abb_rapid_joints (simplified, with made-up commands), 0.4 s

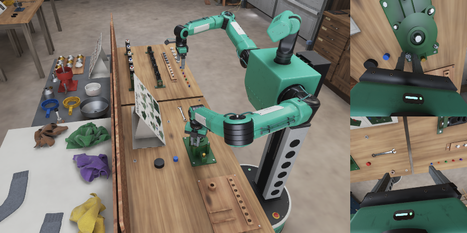R joints 1 103 4 114 104 -89 25, 436 -504 294, 0 0 -100, 0 -100 0, 110. L joints 100 23 -118 112 -89 64 144, 488 56 102, 0 0 -100, -85 53 0, 20. Torso joints 691. Base. Camera 818 1016 1083, -17 -76 -62, -98 22 1
T_ROB_R: MoveAbsJ [1.1,103.2,4.1,114.4,104.2,-89.1,24.6], v10, fine, tool0;
T_ROB_R: g_MoveTo 110.0;
T_ROB_L: MoveAbsJ [100.5,23.1,-117.7,111.5,-89.4,64.3,144.1], v10, fine, tool0;
T_ROB_L: g_MoveTo 20.0;
Set_torso [691.1];
Set_base [0.0,0.0,0.0];

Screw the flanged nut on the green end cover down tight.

T_ROB_R: MoveAbsJ [1.2,103.2,4.1,114.5,104.1,-89.2,24.7], v10, fine, tool0;
T_ROB_L: MoveAbsJ [100.4,23.1,-117.7,111.5,-89.4,64.5,141.1], v10, fine, tool0;
T_ROB_L: g_MoveTo 0.0;
